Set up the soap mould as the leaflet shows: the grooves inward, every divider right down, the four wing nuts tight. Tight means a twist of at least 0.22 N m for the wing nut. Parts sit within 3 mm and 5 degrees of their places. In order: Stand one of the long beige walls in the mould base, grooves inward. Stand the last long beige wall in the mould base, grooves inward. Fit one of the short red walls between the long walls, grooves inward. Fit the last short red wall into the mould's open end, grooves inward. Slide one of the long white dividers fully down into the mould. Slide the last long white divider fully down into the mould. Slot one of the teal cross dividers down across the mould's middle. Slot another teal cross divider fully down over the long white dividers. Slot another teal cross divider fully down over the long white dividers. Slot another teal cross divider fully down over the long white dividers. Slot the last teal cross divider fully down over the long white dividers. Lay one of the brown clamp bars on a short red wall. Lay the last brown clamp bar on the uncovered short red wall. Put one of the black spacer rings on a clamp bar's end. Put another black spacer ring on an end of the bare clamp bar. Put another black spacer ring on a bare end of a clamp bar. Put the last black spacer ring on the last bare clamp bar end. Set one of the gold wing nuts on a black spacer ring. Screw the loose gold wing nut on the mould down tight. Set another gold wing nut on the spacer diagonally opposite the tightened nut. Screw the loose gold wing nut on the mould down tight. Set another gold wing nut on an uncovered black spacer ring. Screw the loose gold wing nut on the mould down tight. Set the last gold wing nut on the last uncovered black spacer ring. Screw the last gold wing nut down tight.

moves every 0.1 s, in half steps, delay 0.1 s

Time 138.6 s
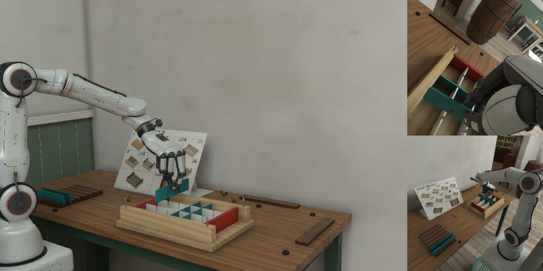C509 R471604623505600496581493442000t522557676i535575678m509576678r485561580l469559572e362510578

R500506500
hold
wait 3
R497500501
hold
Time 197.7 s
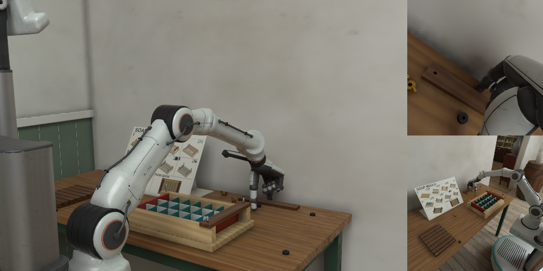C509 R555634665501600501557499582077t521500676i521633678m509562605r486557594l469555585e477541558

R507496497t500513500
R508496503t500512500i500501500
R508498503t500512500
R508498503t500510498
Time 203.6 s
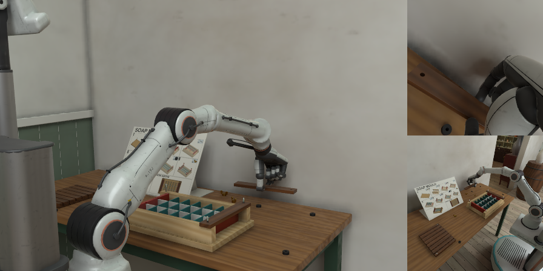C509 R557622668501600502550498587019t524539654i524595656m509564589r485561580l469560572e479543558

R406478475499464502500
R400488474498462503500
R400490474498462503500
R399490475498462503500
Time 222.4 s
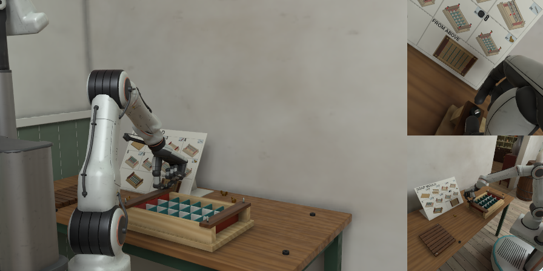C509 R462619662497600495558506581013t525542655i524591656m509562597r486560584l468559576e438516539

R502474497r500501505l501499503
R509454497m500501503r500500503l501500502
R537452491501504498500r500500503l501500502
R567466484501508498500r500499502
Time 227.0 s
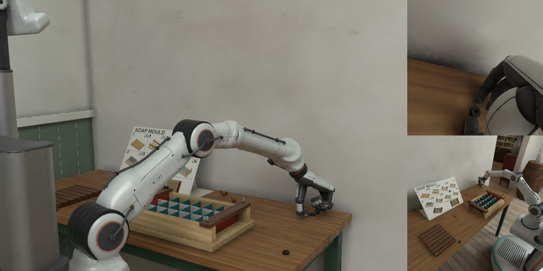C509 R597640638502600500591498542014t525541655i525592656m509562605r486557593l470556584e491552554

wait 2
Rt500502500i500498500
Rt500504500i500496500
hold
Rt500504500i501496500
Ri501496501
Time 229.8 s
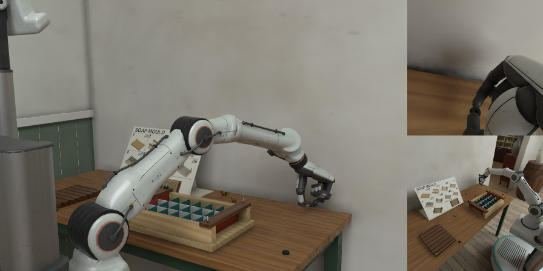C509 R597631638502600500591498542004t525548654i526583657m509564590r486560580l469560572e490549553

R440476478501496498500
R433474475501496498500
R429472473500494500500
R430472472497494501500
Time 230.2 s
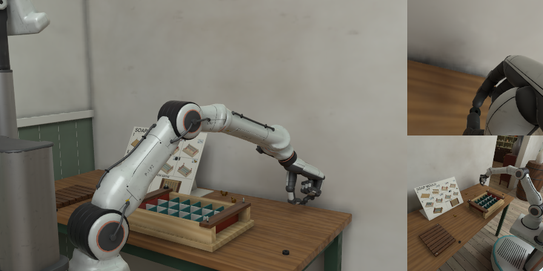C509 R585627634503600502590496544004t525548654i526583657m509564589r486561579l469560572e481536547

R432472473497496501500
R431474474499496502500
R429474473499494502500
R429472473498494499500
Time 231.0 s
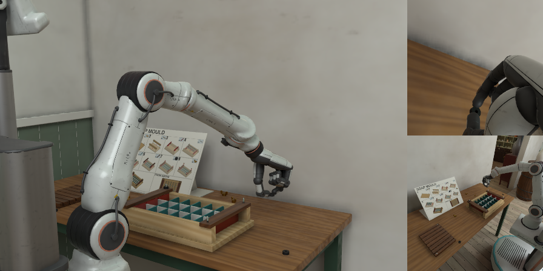C509 R555615622506600502585494552004t525548654i526583657m509564589r486561579l469560572e458516530

R431472474499496502500
R432474473499494502500
R435478475499494502500
R440484478497496501500
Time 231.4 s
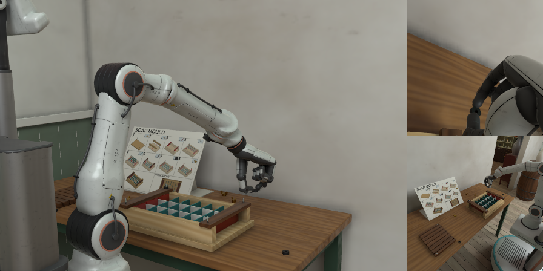C509 R539609616507600503583492555004t525548654i526583657m509564589r486561579l469560572e444511517

R461504487499496502500
R484522495
R498522496
R499508497
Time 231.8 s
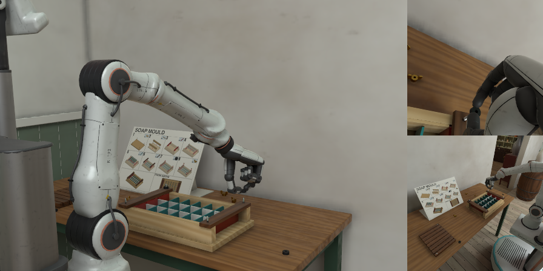C509 R532610613508600503582492557004t525548654i526583657m509564589r486561579l469560572e442510515

hold
hold
hold
hold
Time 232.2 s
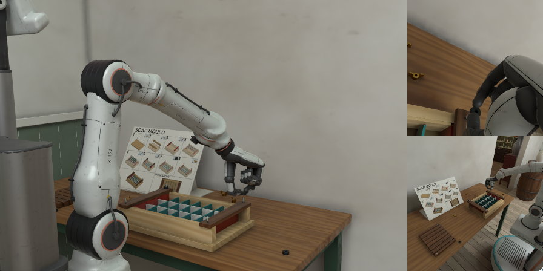C509 R532611613507600502582493557004t525548654i526583657m509564589r486561579l469560572e442510515

R501498498
R502500497
Rt501509497i502490495
hold
hold
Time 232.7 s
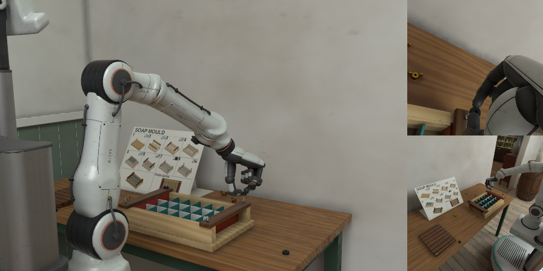C509 R532611613507600502582493557004t525548654i526583657m509564589r486561579l469560572e442510515

R498500499
R498504499
R500508500
R500508500
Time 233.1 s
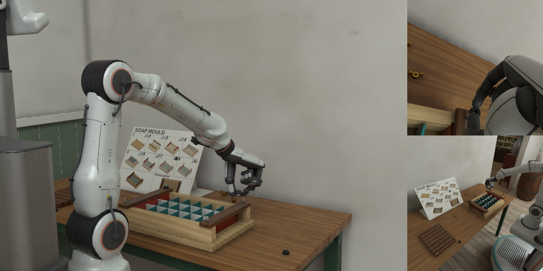C509 R532612613507600502582493557004t525548655i527583657m509564589r486561579l469560572e442510515

R498508499
R499508497
R499508497
R501508498
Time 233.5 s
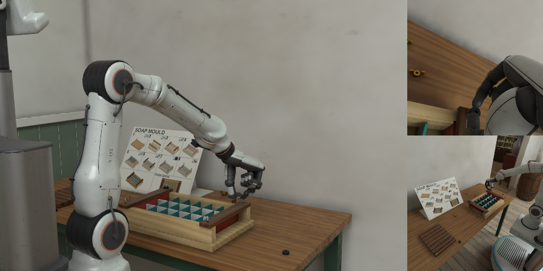C509 R532614613507600502582493557004t525548655i527583657m509564589r486561579l469560572e443510516

R500508500
R498508499
R498508499
R499508497
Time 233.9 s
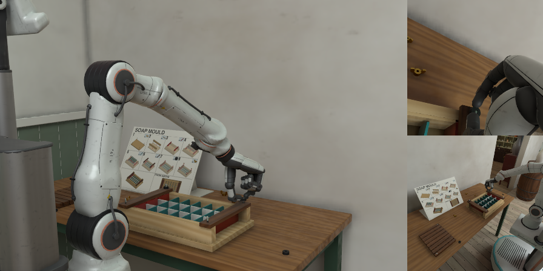C509 R532616613507600502582493557004t525548655i527583657m509564589r486561579l469560572e443510517

R499510497
R499508497
R500506500
hold
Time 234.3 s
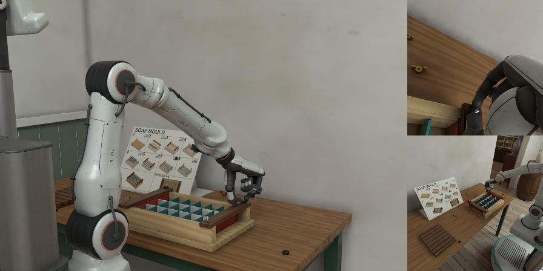C509 R532619613507600502582493557004t525548655i527583657m509564589r486561579l469560572e444511518

hold
hold
Rt500505498i500495497
Rt501500500i500499500
Rt500499500i500501500
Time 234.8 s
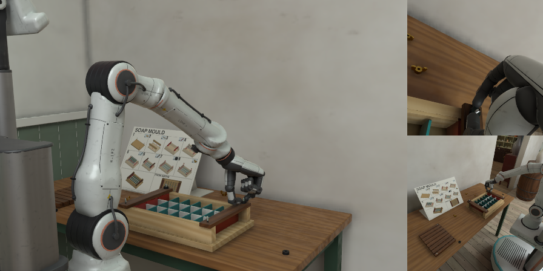C509 R532619613507600502582493557004t525548654i526583657m509564589r486561579l469560572e444511518

R499500497t500498500i500502500
Rt500497500i500503500
Rt500496501i500503500
Rt500493501i499506500m500498506r500497504l501498504
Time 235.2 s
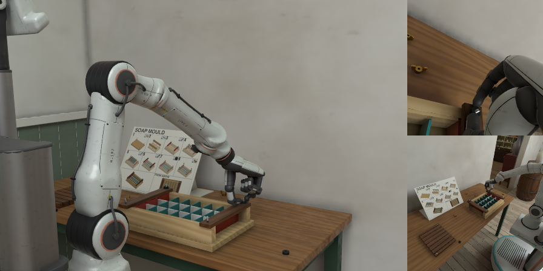C509 R532619613507600502582493557007t525546654i526585657m509564589r486561579l469560572e444511518

Rt500493501m500497510r500496505l500498504
Rm500497511r500497510l501497508
Rt499496501m499500509l500499505
R498488499t499495501i499501500m499501506r500499505l500500504
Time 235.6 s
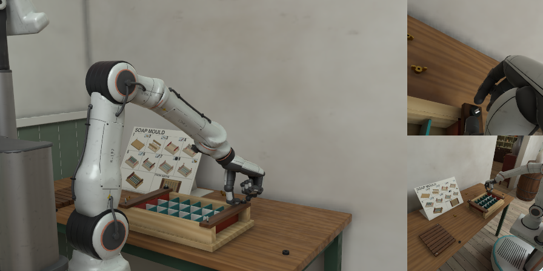C509 R532619613507600502582493557013t525541654i525591657m509561600r486557588l469556579e444511518

R498466499r500500503l500500502
R481448504500494500500t500500501m500500502r500500503l501500502
R451448513500486500500t501503500l501500502
R424464522500476500500t501504500r500500502l501500502
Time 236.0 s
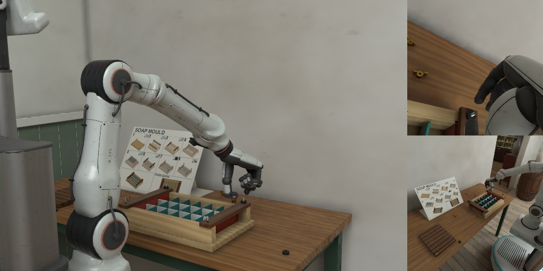C509 R529611614506600503580493560018t524538655i524592657m509562605r486557592l469556582e442510515

R406488527499470502500t500503499
R398502529499468502500l500499501
R395506530499468502500l500499501
R394506531501466503500
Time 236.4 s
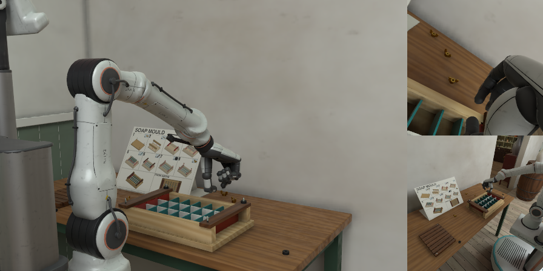C509 R509609620507600503565493575014t524541654i524592657m509562605r486557594l470556584e436509509

R394508531500466504500
R395508530500468504500
R395506530500468504500
R395506530501468506500
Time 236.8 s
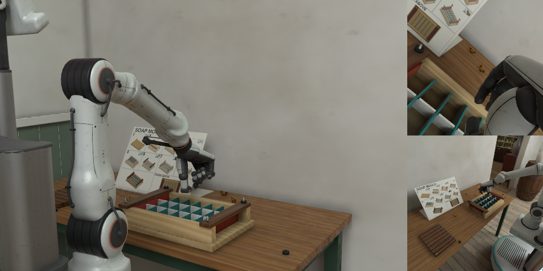C509 R486610626506600503545495589014t524542654i524592657m509562605r486557594l469555584e433509505

R394506531501466506500
R394506531501466503500
R395506530501468503500
R393508529500468504500
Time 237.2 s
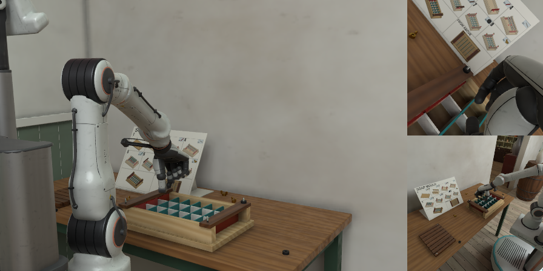C509 R463612633505600504522495598014t524542654i524592657m509562605r486557594l469555584e433509505

R395508530500468504500
R394506531500468504500
R394504531501466506500
R395506530501466506500
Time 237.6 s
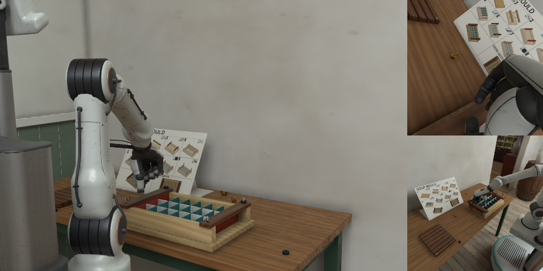C509 R440613640503600503498497600014t524542654i524592657m509562605r486557594l469555584e434509509

R397506531500468504500
R395506530500468504500
R395504530500468504500
R397504531501468503500
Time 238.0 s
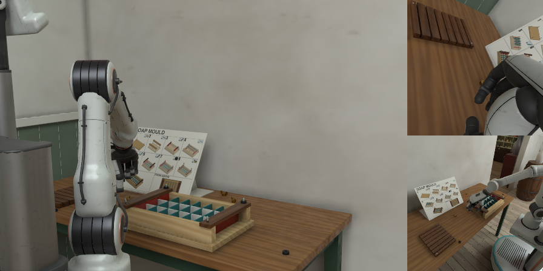C509 R414615647501600502470498595014t524542654i524592657m509562605r486557594l470555584e433510520

R395506530501468503500
R395506530501468506500
R395504530501468506500
R398504529501468503500
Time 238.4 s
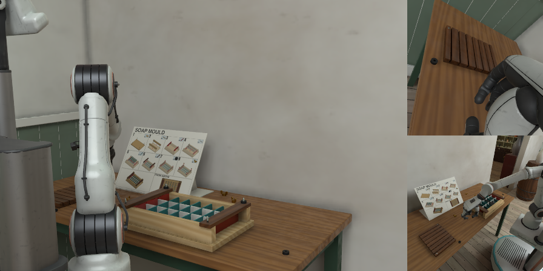C509 R392616654500600502448499585014t524542654i524592657m509562605r486557594l469555584e429513532

R395506530501468503500
R397506531500468504500
R397506531500468504500
R403516528501470503500
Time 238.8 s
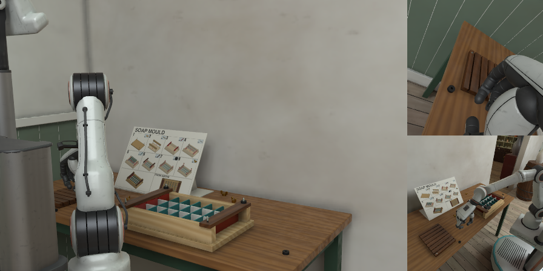C509 R372618659500600501431500572014t524542654i524592657m509562605r486557594l470555584e424518542

R415534524501474503500
R436552518501480506500
R462564511502488504500
R483564504
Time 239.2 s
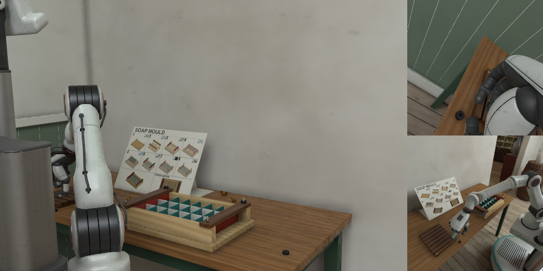C509 R355626664500600500419500559014t524542654i524592657m509562605r486557594l469555584e417526555

R493552500
R499534497501500503500
hold
hold
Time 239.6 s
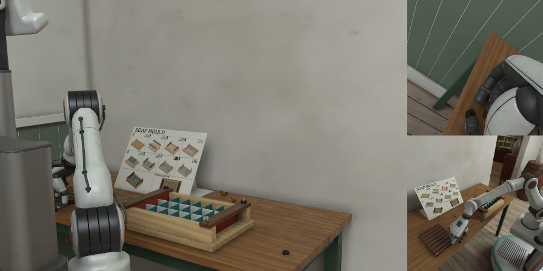C509 R354636664499600500418499558014t524542654i524592657m509562605r486557594l469555584e415530560

R500496500
hold
R501504498
R501512498
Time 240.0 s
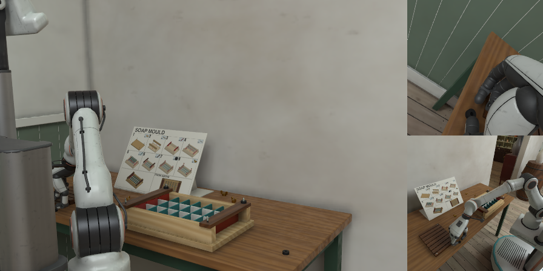C509 R354636664499600501418499558014t524542654i524592657m509562605r486557594l470555584e415530560

R501516498
R499512497
R499508497
R501506498
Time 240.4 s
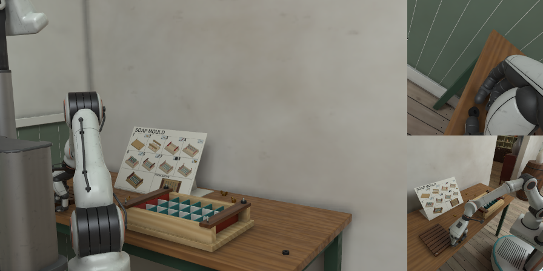C509 R353640664499600501418499558014t524542654i524592657m509562605r486557594l470555584e415531561

R502506497
hold
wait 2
Rt500504500i500496500
hold
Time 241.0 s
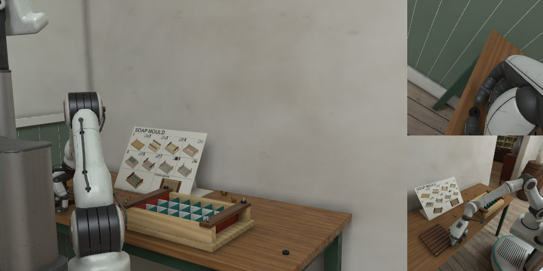C509 R353640665498600501418498558014t524542654i525592656m509562605r486557594l469555584e415531561

Ri500496500
Rt500502501i500496501
Rt500502500i500496501
Rt500503500i500496501
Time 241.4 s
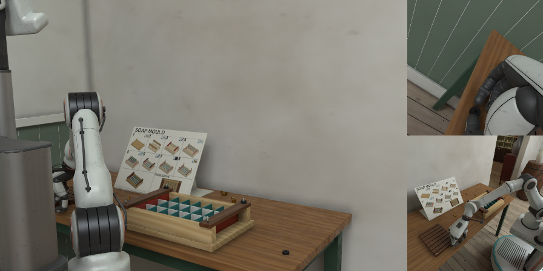C509 R353640665498600501418498558008t524545655i525587656m509562605r486557594l469555584e415531561

Rt500503500i500495500
Rt500503500
Rt500500499i500499499
Rt501504498i501496498m500500497r500501497l501501498
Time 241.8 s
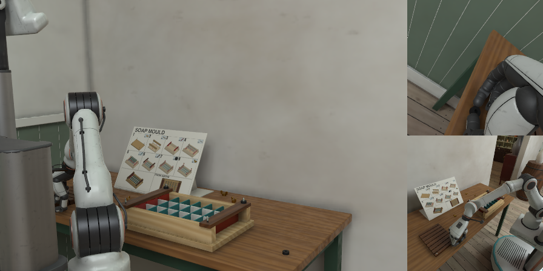C509 R353640665498600501418498558004t524548655i525585656m509562605r486557594l469555584e415531561

Rt501508496i501492496m500500495r500500496l501501496
Rt501509496i501491496r500500496
R501498498t501509497m500500495r500500496l501501496
R501492498m500500496r500500496l501501497
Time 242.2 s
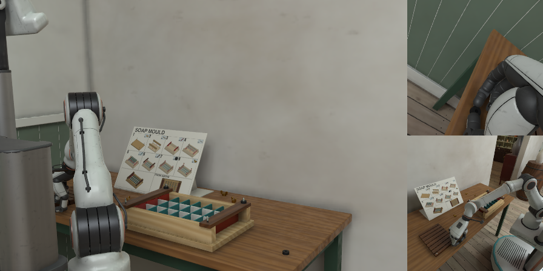C509 R353640664498600501418498558003t524548654i526583655m509562600r486557590l470556581e415531561

R501482498t501508497i501493498m500500496r500500496l501501497
R501468498t501506497i501494498m500500496r499501496l500501497
R501460498m500500496r499501496l500500497
R501462498t501504498i501497499m500500496r500501496l500501497
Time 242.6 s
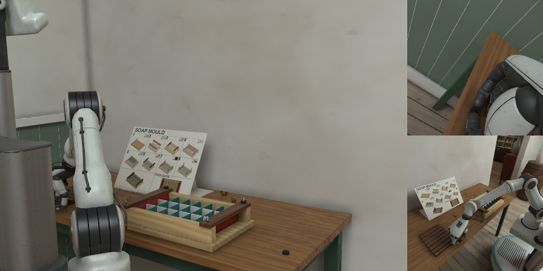C509 R354636664498600501418498558003t524548654i526583656m509562594r486558585l470558576e415530559

R501472498m500501496r500501496l500501497
hold
R499496497i500496499m500502498r499502498l500501498
hold
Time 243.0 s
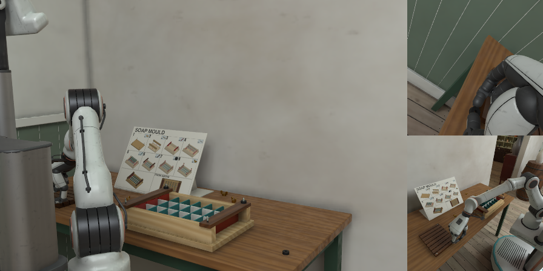C509 R354631665499600501418498558003t524549654i526583656m509563590r486559581l469559573e416529558

hold
R520492487
R538486474501502498500
R549480468501504498500
